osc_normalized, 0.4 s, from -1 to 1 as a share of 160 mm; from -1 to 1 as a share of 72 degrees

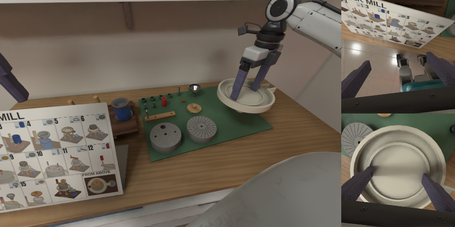R 376 -507 198, 0 0 -100, 2 -100 0, 112. L 416 145 373, 0 0 -100, 0 -100 0, 128. Base. Head -30 43. Camera 142 -42 494, 63 -37 -68, -50 -87 0

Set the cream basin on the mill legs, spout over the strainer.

[0.000, 0.000, 0.000, 0.000, 0.000, 0.000, -0.93, 0.000, 0.000, 0.000, 0.000, 0.000, 0.000, -1.00, 0.000, 0.000, 0.037, 0.000, 0.000]
